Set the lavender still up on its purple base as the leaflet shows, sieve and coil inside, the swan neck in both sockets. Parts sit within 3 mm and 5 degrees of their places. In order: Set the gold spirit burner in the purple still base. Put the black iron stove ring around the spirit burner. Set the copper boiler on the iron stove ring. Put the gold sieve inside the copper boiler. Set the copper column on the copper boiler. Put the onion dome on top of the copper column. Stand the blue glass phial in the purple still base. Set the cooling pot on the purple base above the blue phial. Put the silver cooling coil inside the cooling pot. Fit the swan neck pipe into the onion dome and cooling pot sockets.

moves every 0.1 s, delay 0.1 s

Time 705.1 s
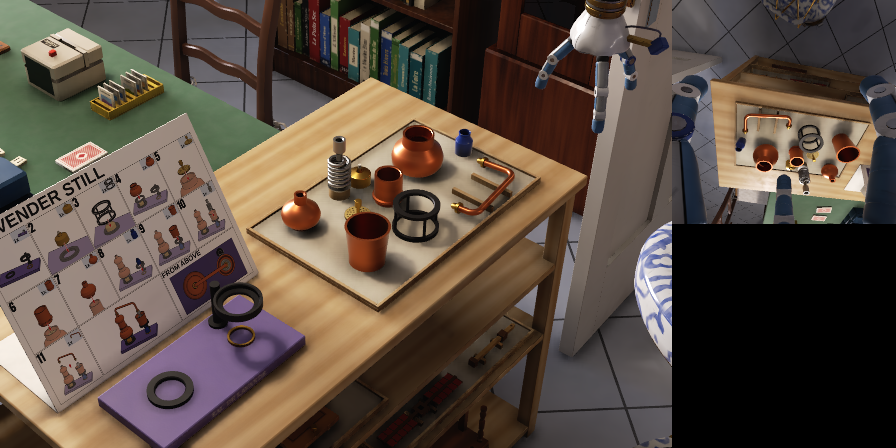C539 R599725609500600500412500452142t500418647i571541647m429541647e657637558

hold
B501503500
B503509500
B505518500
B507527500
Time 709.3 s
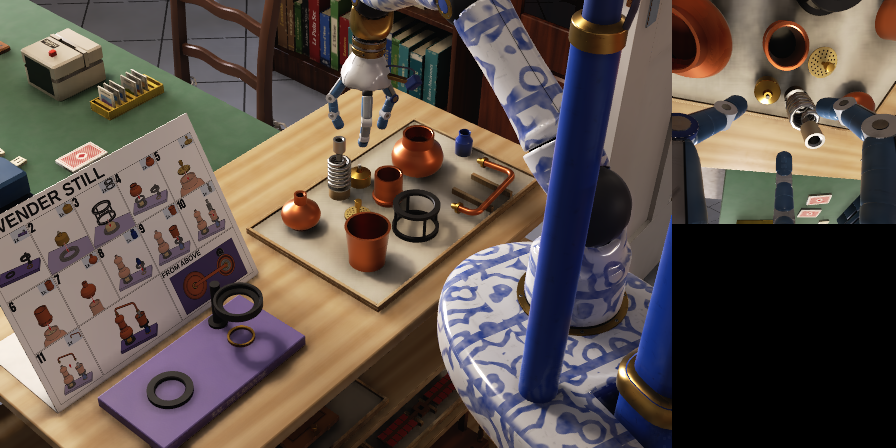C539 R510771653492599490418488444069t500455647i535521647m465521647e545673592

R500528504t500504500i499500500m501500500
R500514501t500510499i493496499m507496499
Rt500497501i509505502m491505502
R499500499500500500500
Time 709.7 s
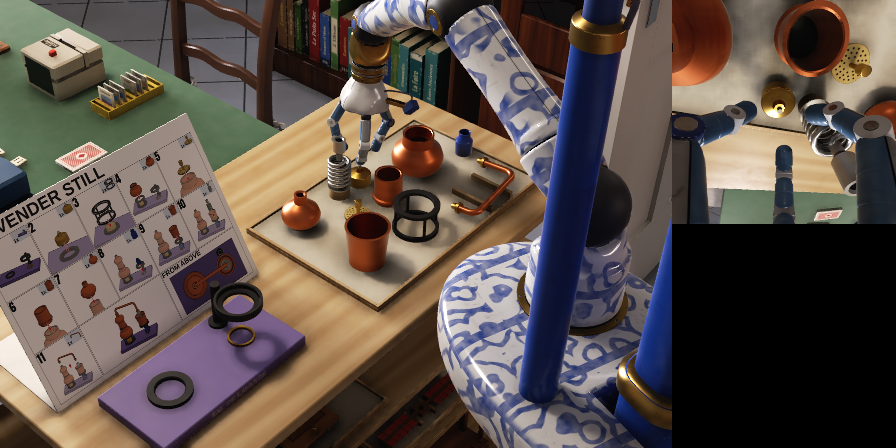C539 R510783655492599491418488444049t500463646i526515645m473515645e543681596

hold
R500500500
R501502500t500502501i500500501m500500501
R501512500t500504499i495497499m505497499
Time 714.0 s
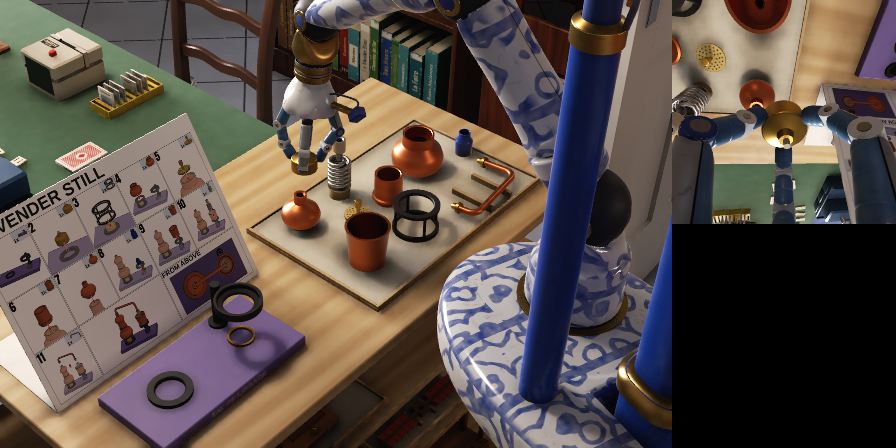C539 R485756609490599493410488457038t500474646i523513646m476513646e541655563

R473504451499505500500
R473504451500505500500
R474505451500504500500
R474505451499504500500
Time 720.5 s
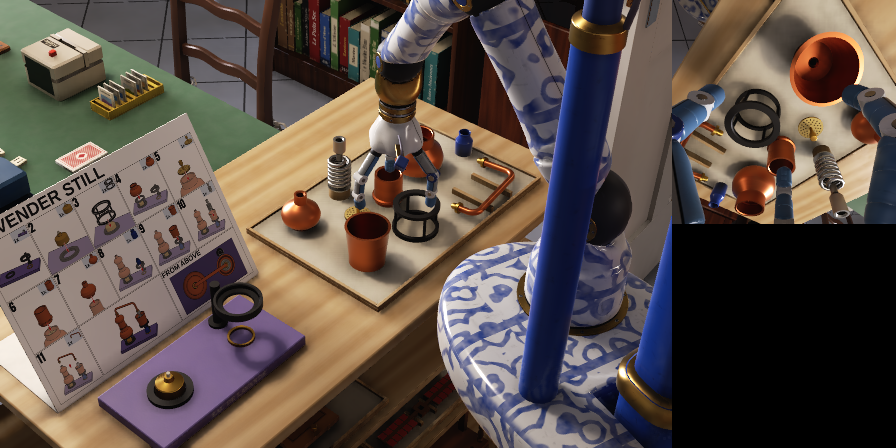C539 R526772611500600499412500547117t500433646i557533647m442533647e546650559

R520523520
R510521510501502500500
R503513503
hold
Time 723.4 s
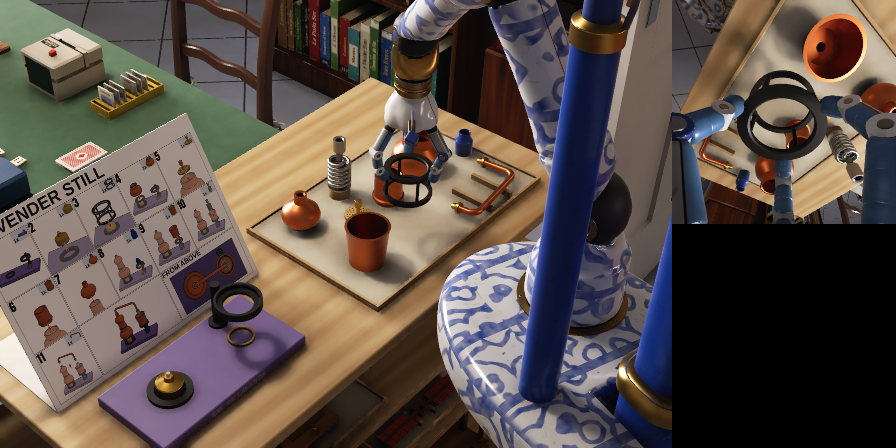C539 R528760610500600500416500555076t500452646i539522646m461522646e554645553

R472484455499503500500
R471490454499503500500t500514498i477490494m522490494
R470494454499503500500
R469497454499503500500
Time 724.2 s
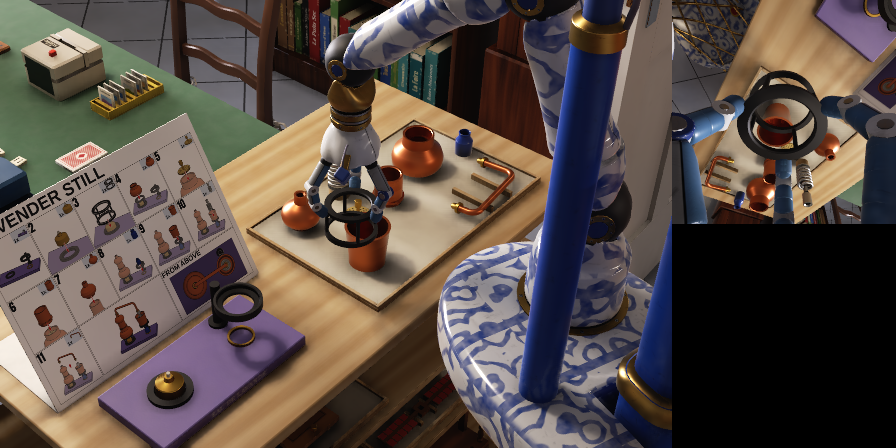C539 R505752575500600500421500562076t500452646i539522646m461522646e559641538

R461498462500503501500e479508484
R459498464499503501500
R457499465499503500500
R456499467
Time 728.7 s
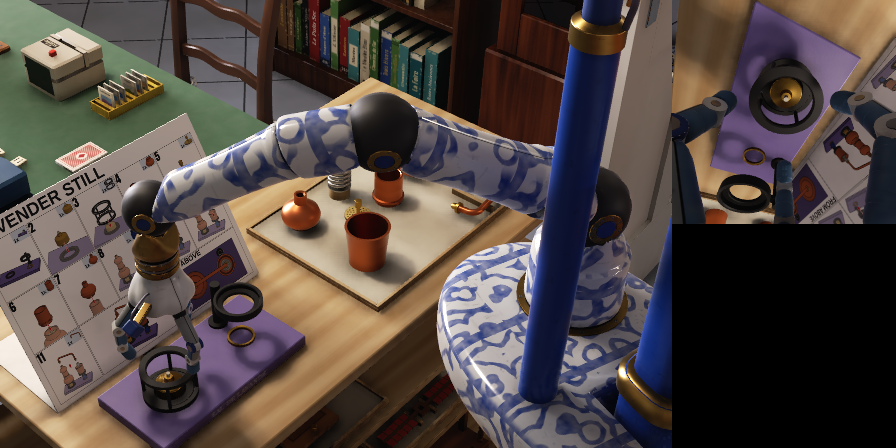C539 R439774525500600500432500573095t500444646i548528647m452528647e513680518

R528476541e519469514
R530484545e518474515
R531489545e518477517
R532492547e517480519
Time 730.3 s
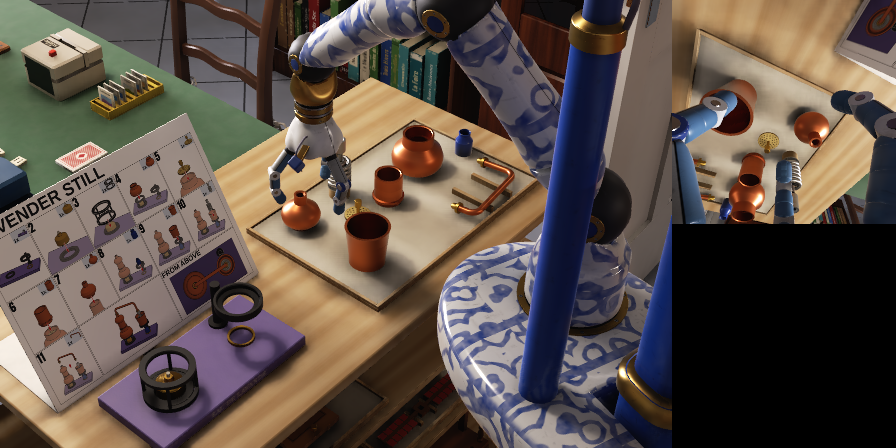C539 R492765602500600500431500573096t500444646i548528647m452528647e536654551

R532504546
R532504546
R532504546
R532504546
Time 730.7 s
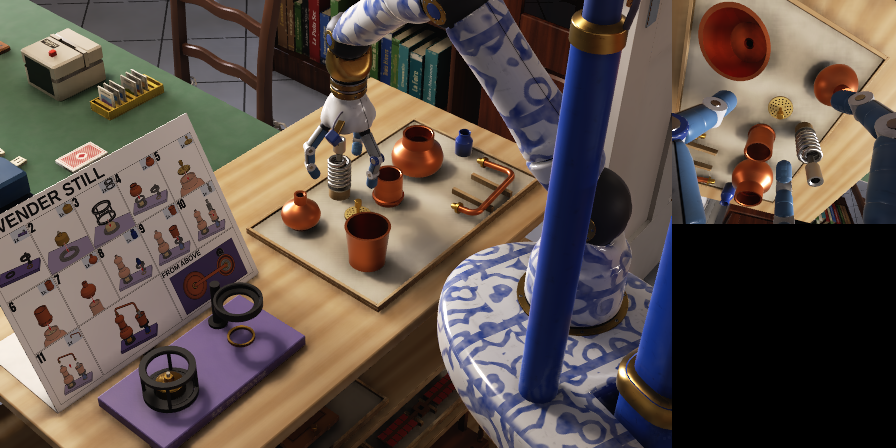C539 R506767621500600499431501572096t500444646i548528647m452528647e538656562

R532504546
R533505546501500500500
R533506546
R532506546
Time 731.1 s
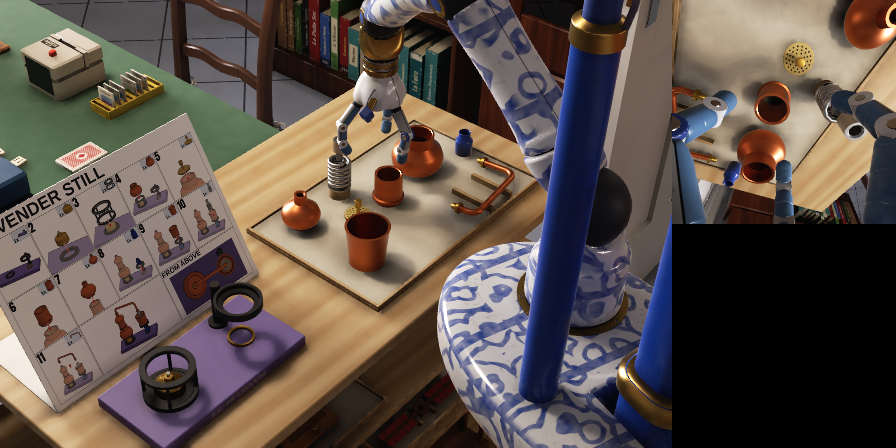C539 R518768639500600499431501572096t500444646i548528647m452528647e541661575

R532506545
R531508544
R528510541e508523528
R521513530
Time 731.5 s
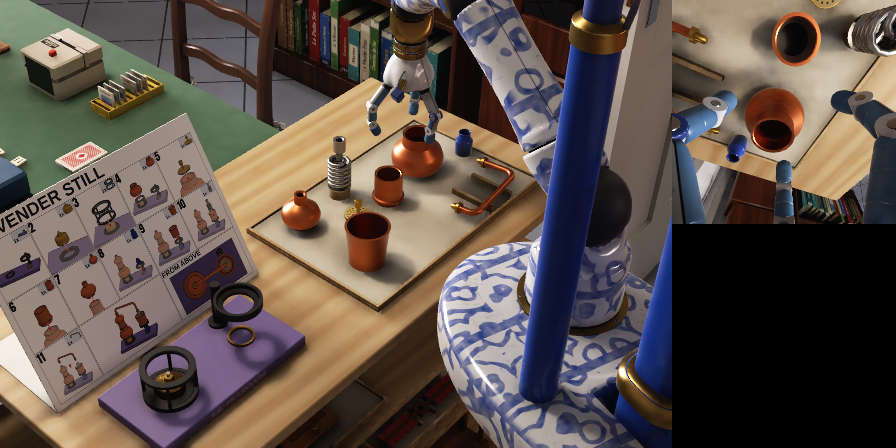C539 R533772660500600499431501572096t500444646i548528647m452528647e546669589

R512513517
R505508507
R502503502
hold
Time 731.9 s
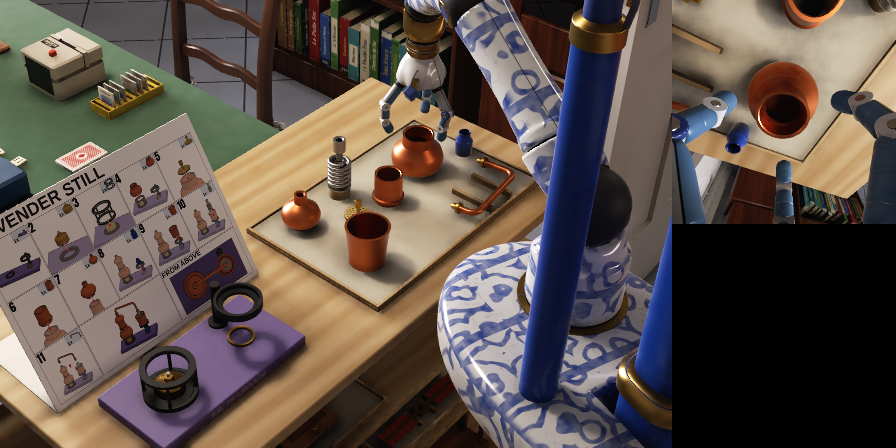C539 R538776667500600499431501572096t500444646i548528647m452528647e548676596

hold
hold
hold
R499499500
hold
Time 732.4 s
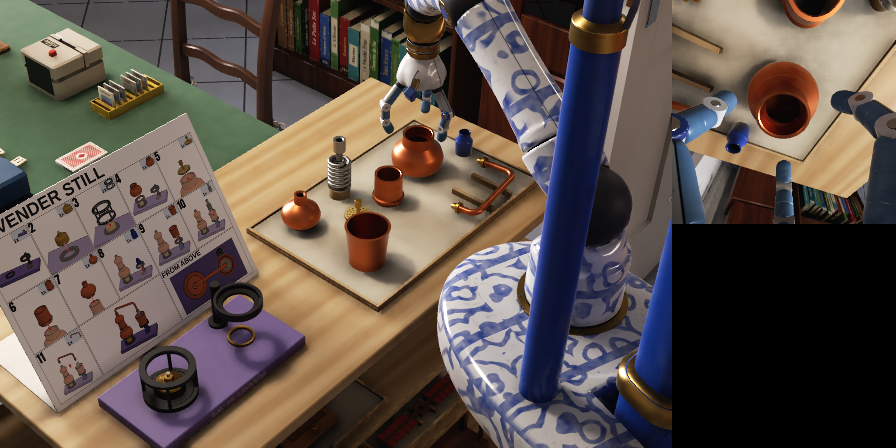C539 R538776667500600500431500572096t500444646i548528647m452528647e548676596

hold
hold
R500507500t500507500i495497500m505497500
R501514500t500512500i490494500m510495500
R501515500t500512500i490494500m510494500
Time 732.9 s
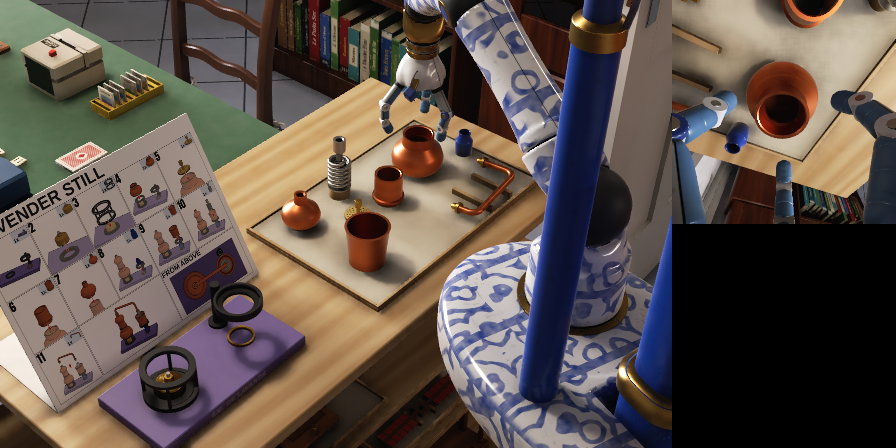C539 R538776667500600500431500572096t500444646i548528647m452528647e547676596

R501512500t500512500i490494500m510494500
R500508500t500511500i490494500m510494500
R500504500t500511500i490494500m511494500
Rt500512500i490494500m511494500
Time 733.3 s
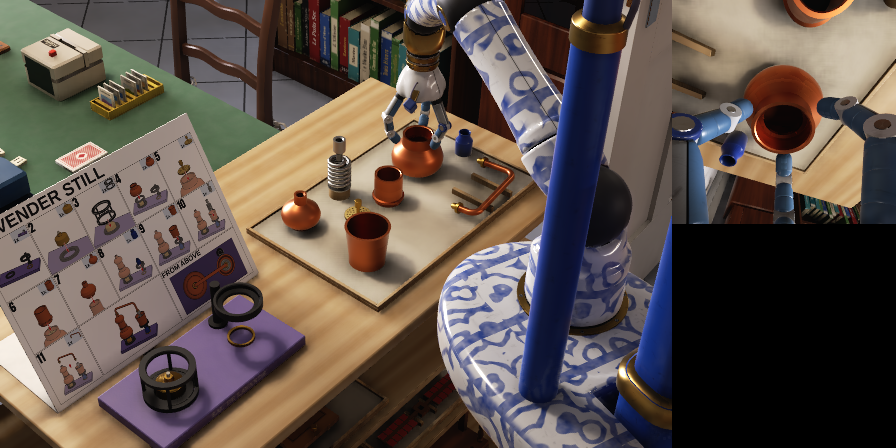C539 R538783667500600499431500572064t500461646i535520647m465520647e547679597

Rt500502499i497499499m503498499
Rt500507497i491495496m510493496
Rt500513495i483490493m517489492
Rt500515495i482489493m519488492
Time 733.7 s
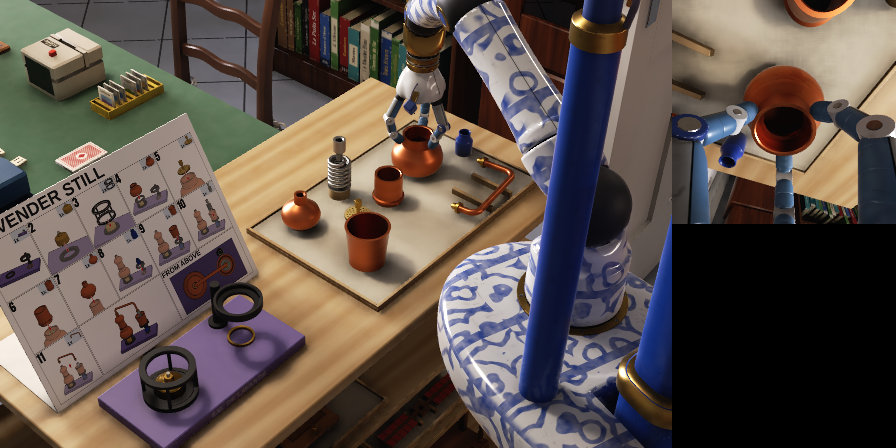C539 R538783667500600500431500572055t500465646i530518646m469518647e547679597

R500497500
R500488499
R499476497i482491494
R495464489
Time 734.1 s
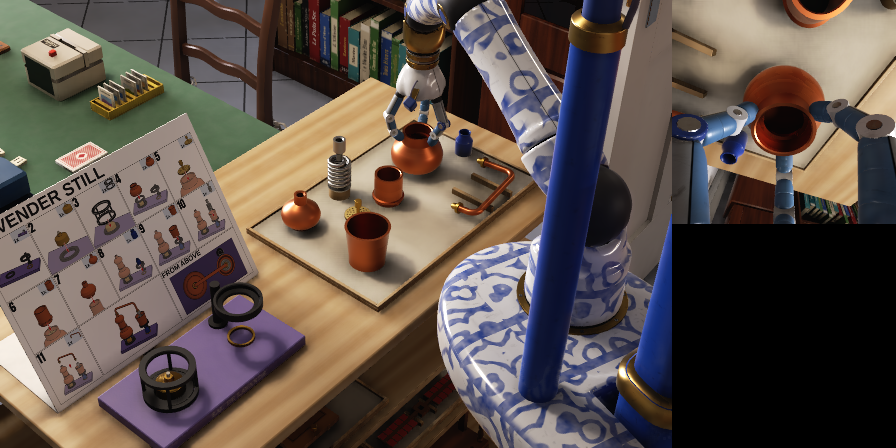C539 R538780667500600500431500572054t500465646i530517646m470518646e547678597

R490457479
R485460468
R481467459
R479474454
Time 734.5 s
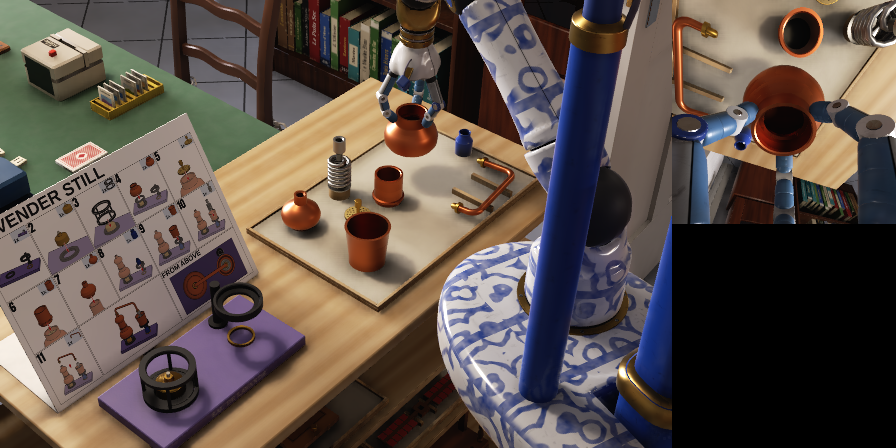C539 R533764657500600500431499572054t500465646i530517646m470518646e548666587

R477479452
R476484451e498479462
R476487449
R476489448
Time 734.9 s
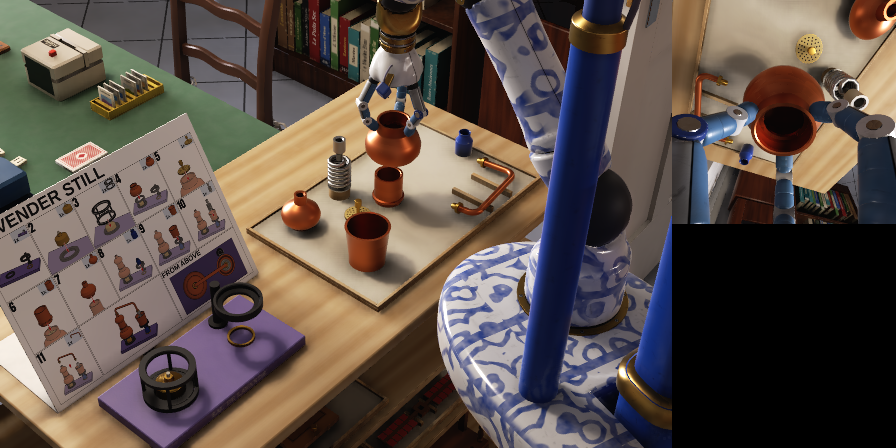C539 R523756636500600501431499572054t500465646i530517646m470518646e547655571

R476491449
R476493449
R475494449m517488494
R474494449
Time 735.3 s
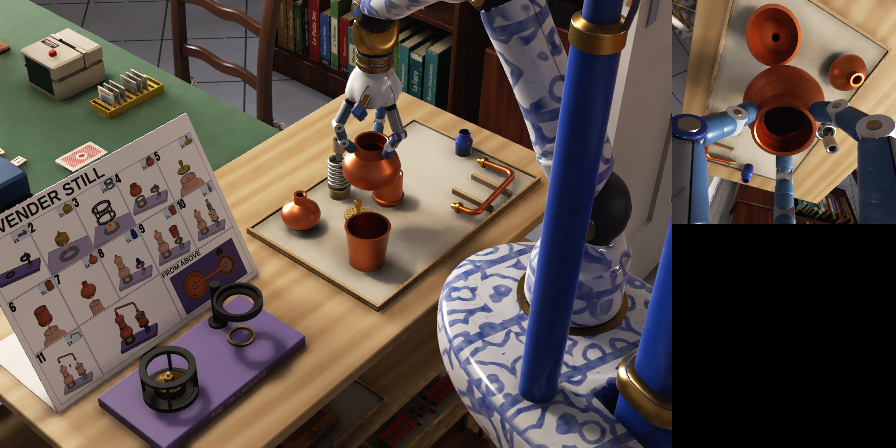C539 R513753614500600501431499572054t500465646i530517646m470518646e550648557

R473494450
R472494452
R470494453
R469494453
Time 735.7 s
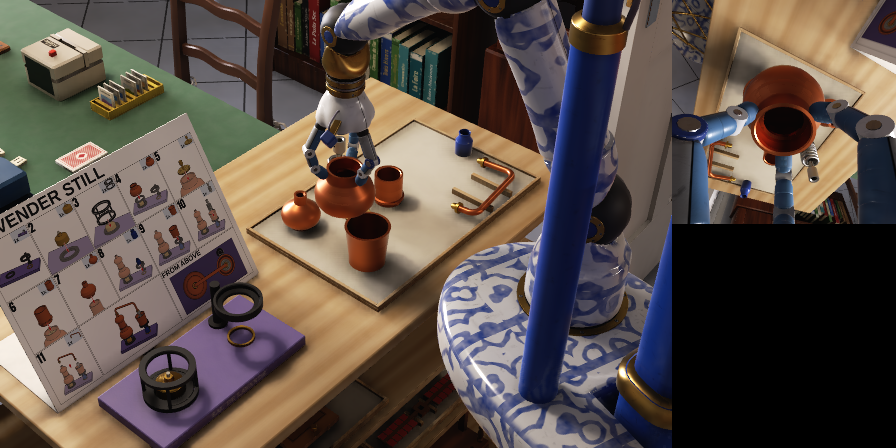C539 R503751596500600501431500572054t500465646i530517646m469517646e552645547

R468494454
R466494455e489503484
R464494457
R463494457
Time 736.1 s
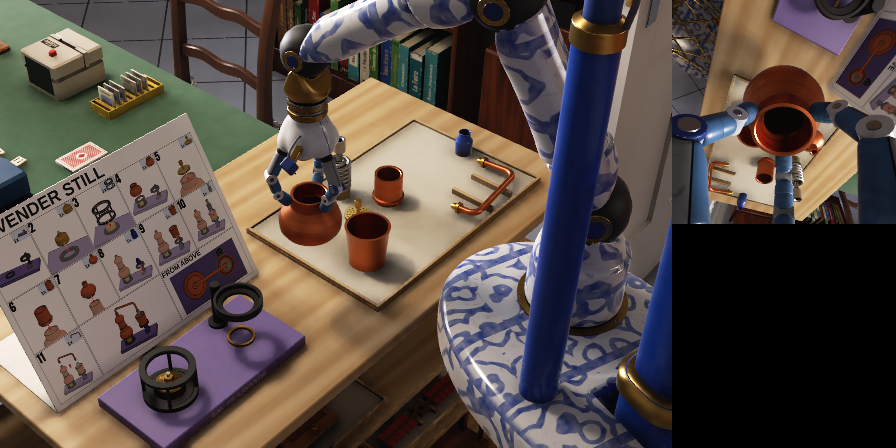C539 R487748574500600500431500572054t500465646i530517646m469517646e550645540

R463494459
R462495459
R461495460i484490494m517488493
R461497460
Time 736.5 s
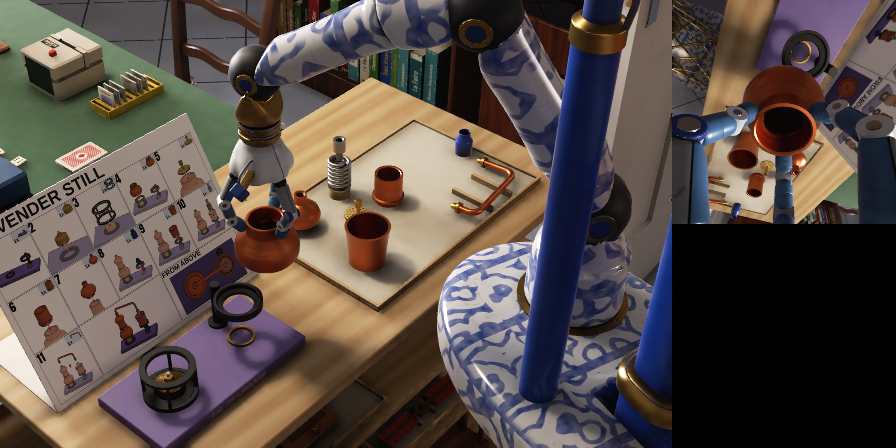C539 R471746556500600500431500572054t500465646i530517646m469517646e542648534

R462499460
R461501460
R461504460
R462510461e471529483
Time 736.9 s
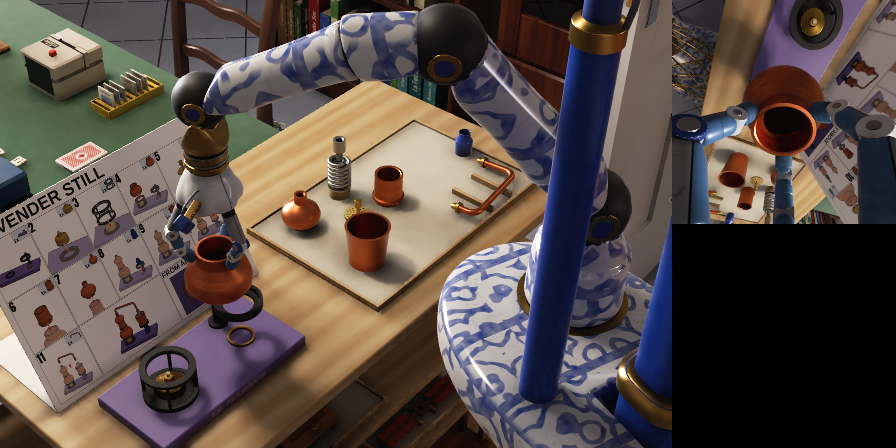C539 R454746539501600500431500572054t500465646i530517646m469517646e532656528

R464516463e471532483
R469525468
R475532475
R485532486
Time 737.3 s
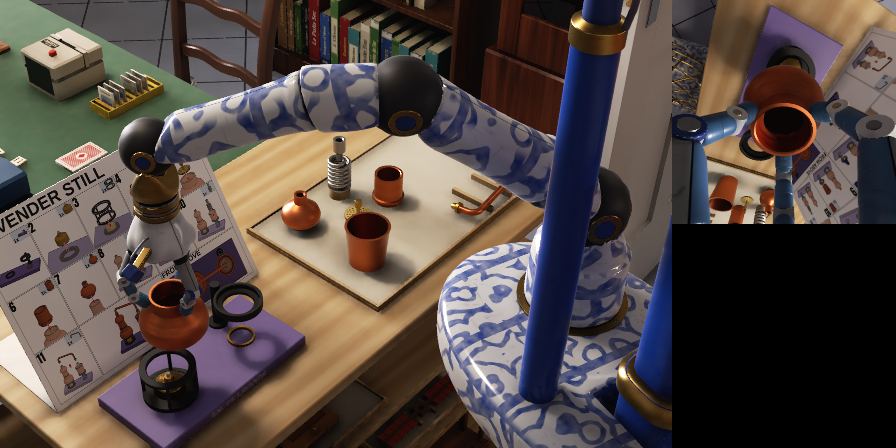C539 R440755524501600500431500572054t500465646i530517646m469517646e519670522

R494526495
R499514500
hold
hold
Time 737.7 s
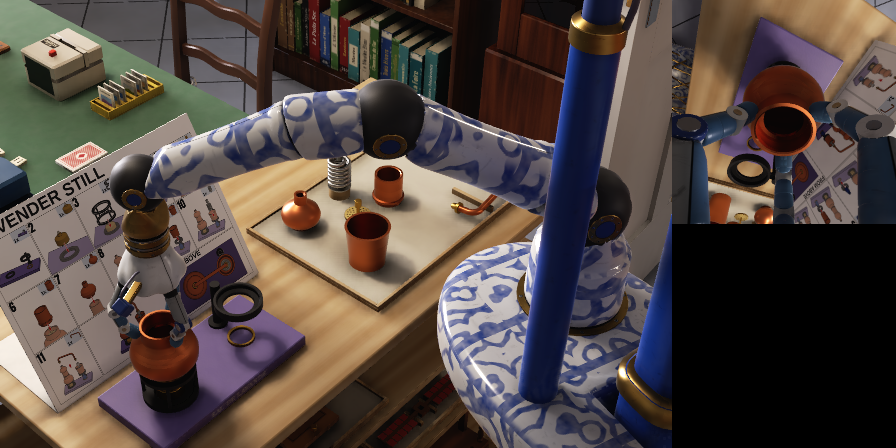C539 R437764521500600500431500572054t500465646i530517646m469517646e514677520

hold
hold
hold
R501501501499500500500
R501503501
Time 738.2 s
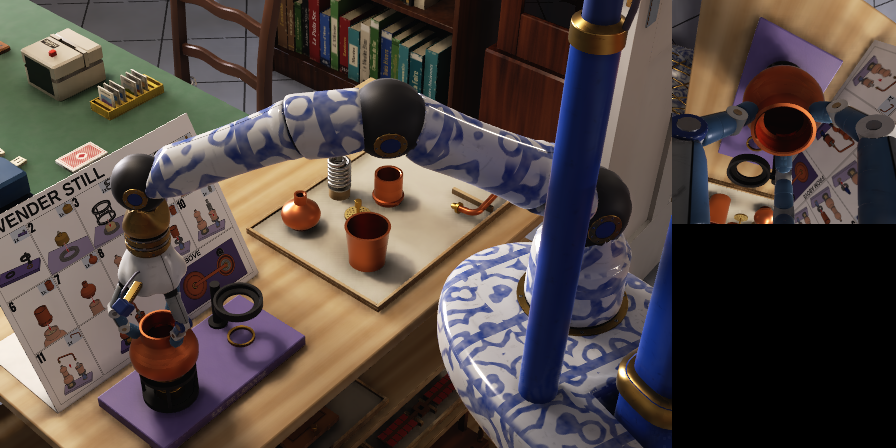C539 R437764521500600500431500572054t500465646i530517646m469517646e515677520

R501503501499500500500
R500503500
R500503500
R500503500
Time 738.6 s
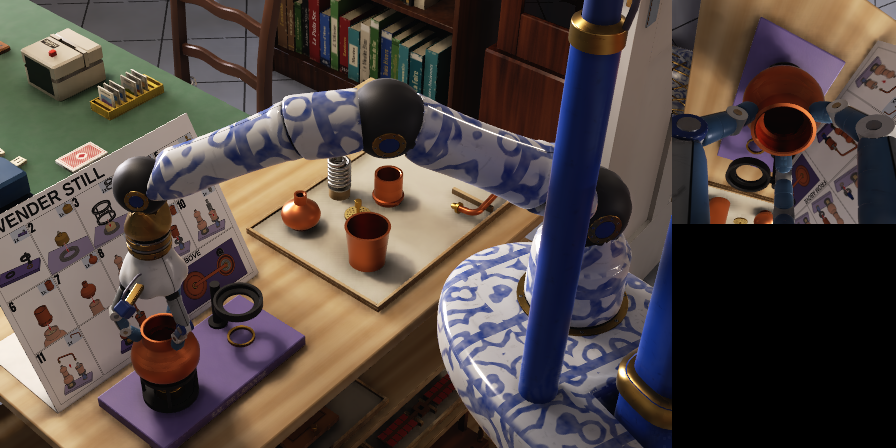C539 R437766521500600499431501572054t500465646i530517646m469517646e514677520

R501503500
R501503500
hold
R500500501
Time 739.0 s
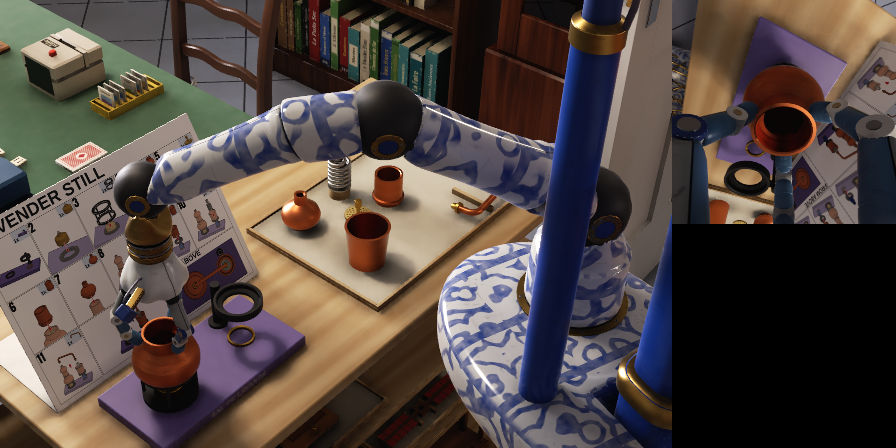C539 R437768521500600499431501572054t500465646i530517646m469517646e514678520

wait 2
R500500500t500511497i488492496m513490496
R500501500t500504499i496497499m504497499
R500500500t500499500i501500500m499500500
Rt500499500i501501500m499501500
R501499500t500499500i501501500m499501500
R501497500t500498500i502501500m498501500
R501489501t500494500i505503500m495503500
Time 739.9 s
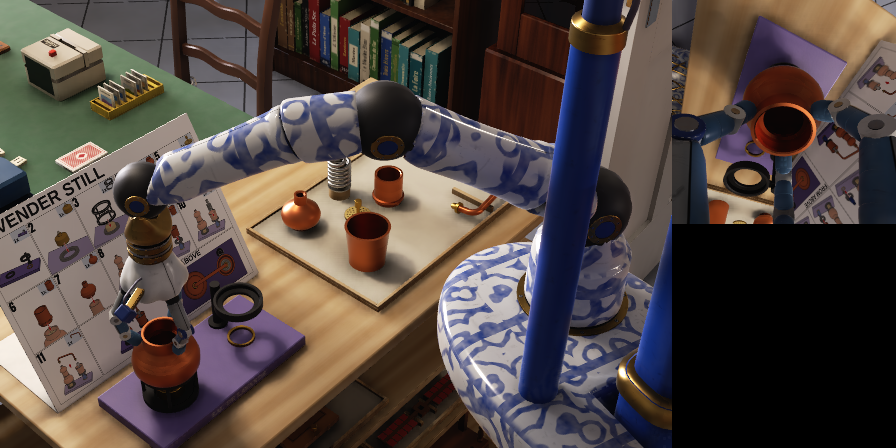C539 R437768522500600499431501572058t500463646i532518646m468518646e514678520

R503480504t500494500i506504500m495503500
R512480518
R521486532500499500500i502502500
R527491541
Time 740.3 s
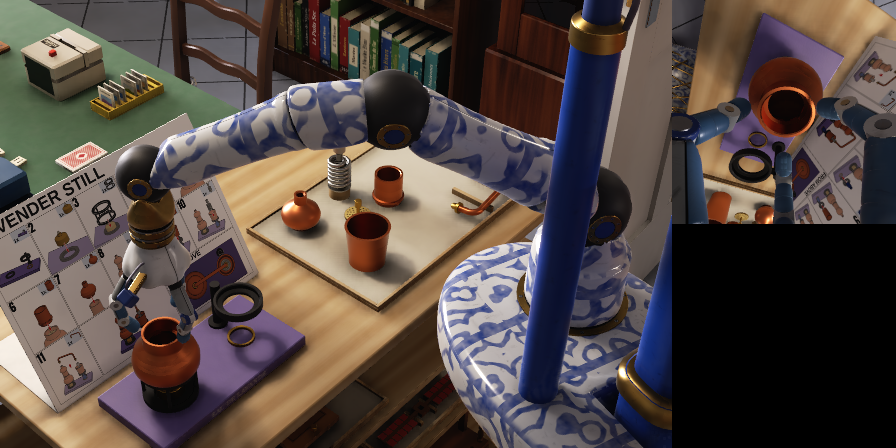C539 R438763523500600499431501572069t500457646i537521646m463521646e517673522

R529495544500499499500
R530498545500498499500
R530500545
R530500544501499499500e514486514
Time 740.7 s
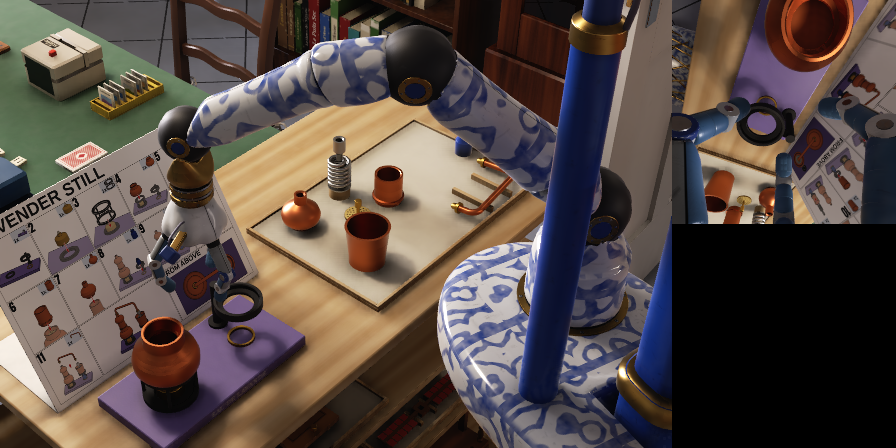C539 R451760543499600498429501571071t500457646i538522646m462521646e524663530

R530501544501499499500e513488513
R530502544
R530502545500499499500
R529502545
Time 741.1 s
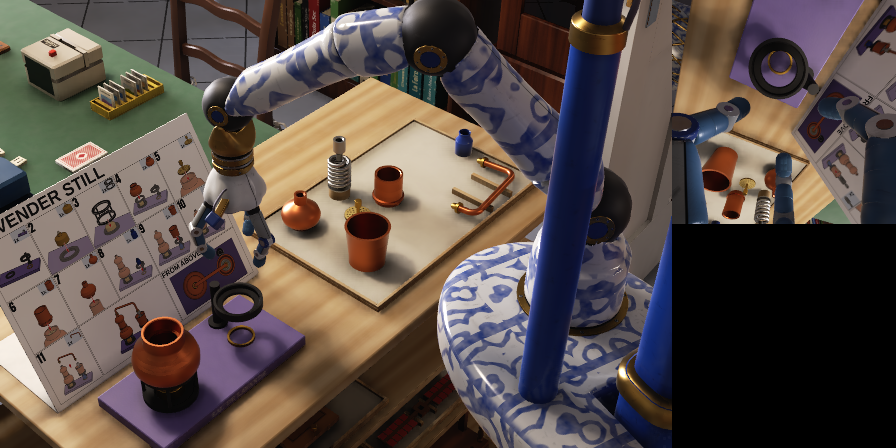C539 R464760562500600499428501569071t500457646i538522646m462521646e530657537

R530502545501499500500
R530502544501499500500
R530503544
R529504545500499500500
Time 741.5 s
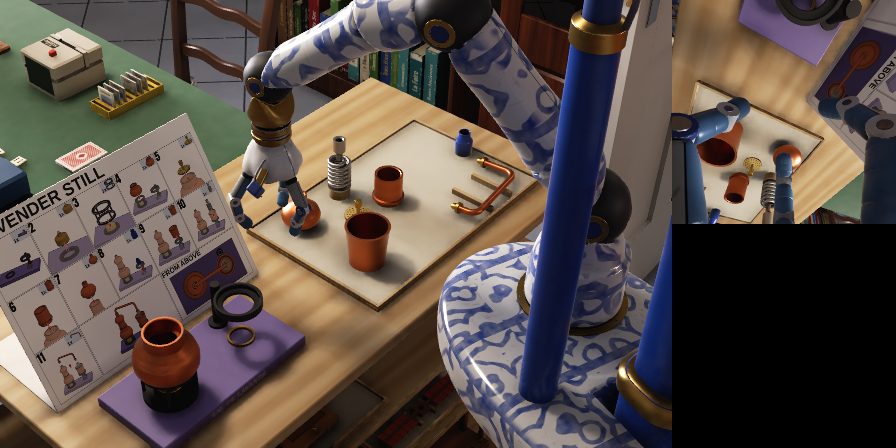C539 R475761579500600499427500568071t500457646i538522646m462521646e535654546

R529505544501498500500
R530507544
R529509544501499499500
R529511544
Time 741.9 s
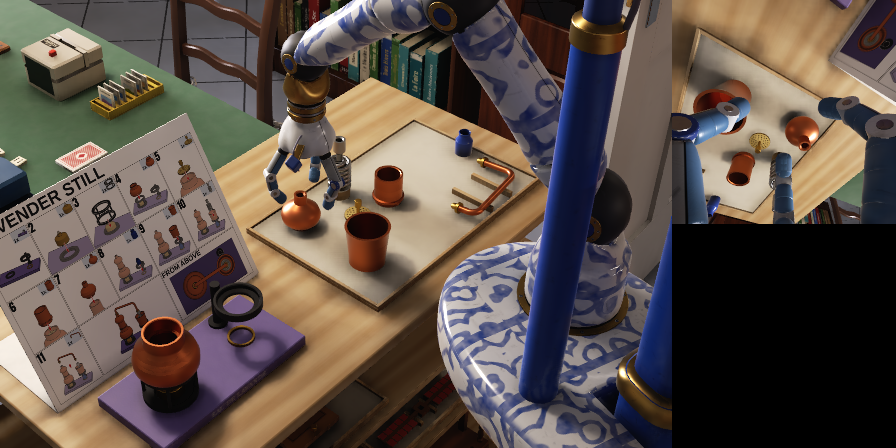C539 R489764600500600499425500567071t500457646i538522646m462521646e538654555

R529514542500499500500e500509523
R528518541
R526524538501499500500
R522530533501499500500
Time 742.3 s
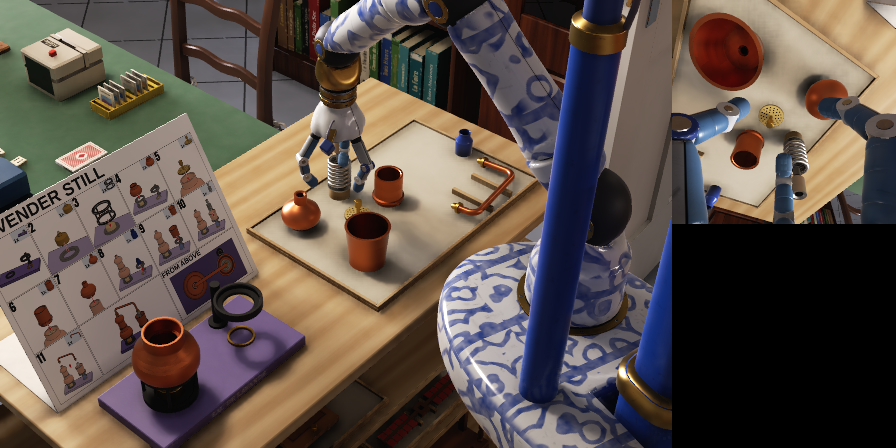C539 R502770618500600499425501566071t500457646i538522646m462521646e538658565

R516534525
R509532514
R504525505
R501513500
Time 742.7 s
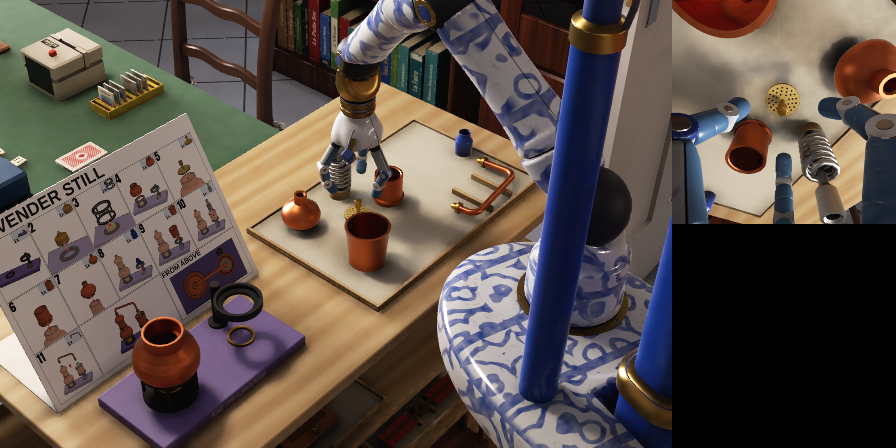C539 R509783629500600499424501565071t500457646i538522646m462521646e537666576

hold
R500500500
hold
Rt500502500i498498500m502499500
R500504501t500508500i493496500m507496500
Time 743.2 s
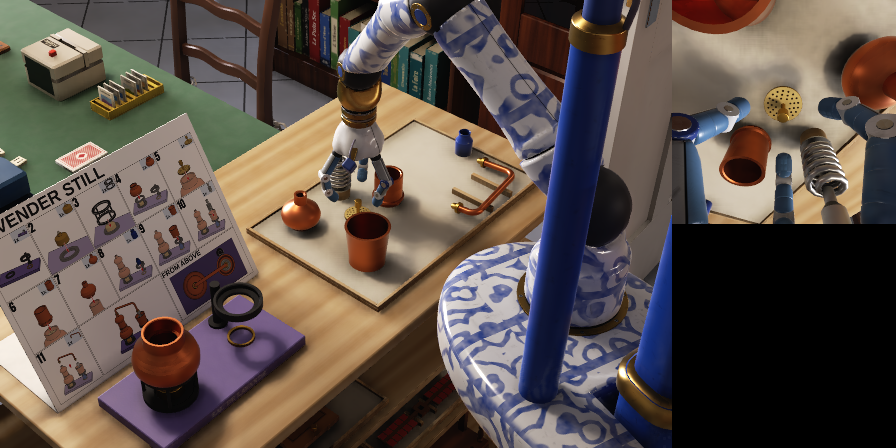C539 R509787629500600500424500565071t500457646i538522646m462521646e536667577

R501508502t500511500i490494500m510494500
R501510502t500511500i490494500m510494500
R501510501t500511500i490494500m510494500
R500509500t500511500i490494500m510495500
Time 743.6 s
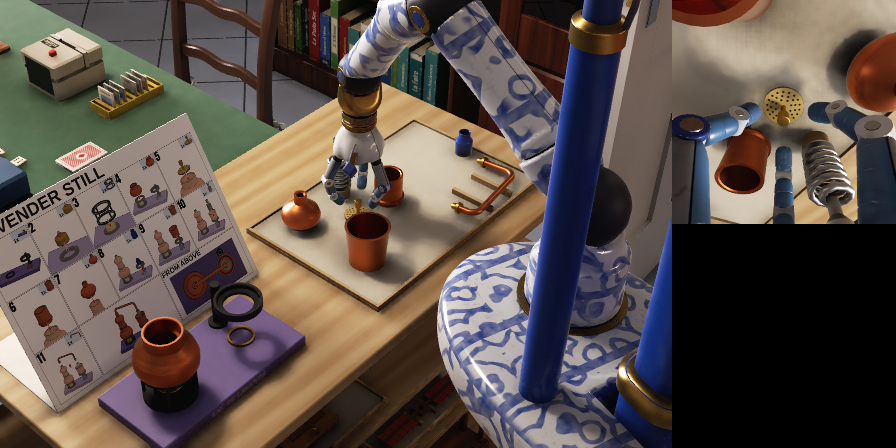C539 R509790630500600500424500565051t500467646i529517646m471516646e535669579

R500508500t500511500i490494500m510495500
R500505500t500511500i490494500m510494500
R500503499t500511500i490494500m510494500
Rt500503499i495497498m505497498
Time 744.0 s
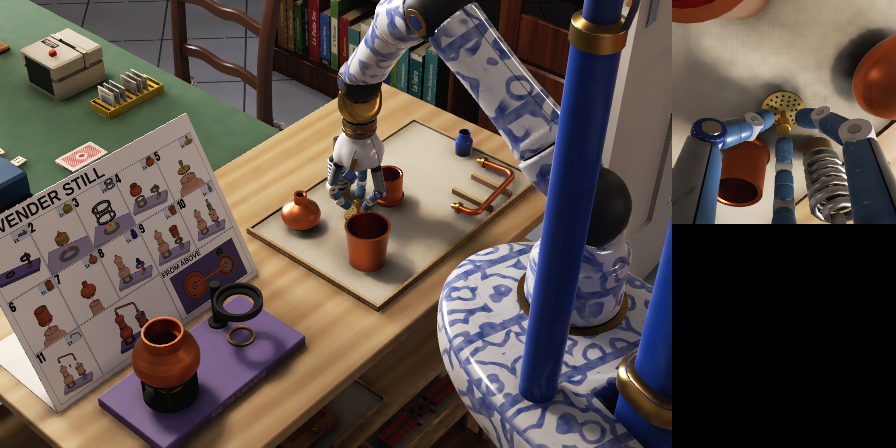C539 R509793630500600500424500565021t500482646i516509647m484509647e534671580

Rt500501500i499499500m501499500
R500500500t500501500i499499500m501499500
Rt500507498i492495497m508496497
Rt500501500i499500500m501500500
